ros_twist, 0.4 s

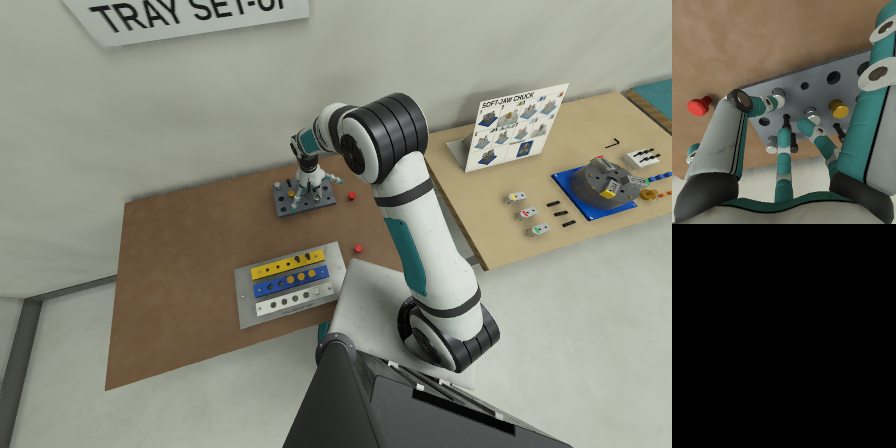R 440 443 107, -1 -1 -100, 60 80 -1, 36, tips 0 -26 147, 113 -37 129, 15 21 146, -15 21 147, -113 -36 129. Base. Head 18 66. Camera -1 208 875, 39 12 -91, 30 -95 0

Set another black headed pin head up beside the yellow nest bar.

twist: {linear: {x: 0.110, y: 0.042, z: -0.025}, angular: {x: 0.00, y: 0.00, z: -0.17}}
gripper: {position: 0.035}
thumb: {thumb_x: 0.000, thumb_y: 0.000, thumb_z: 0.000}
index: {index_x: 0.000, index_y: 0.000, index_z: 0.000}
middle: {middle_x: 0.000, middle_y: 0.000, middle_z: 0.000}
ring: {ring_x: 0.000, ring_y: 0.000, ring_z: 0.000}
little: {little_x: 0.000, little_y: 0.000, little_z: 0.000}
cmd_vel: {linear: {x: 0.000, y: 0.000}, angular: {z: 0.000}}
head: {pan: 0.00, tilt: 0.00}
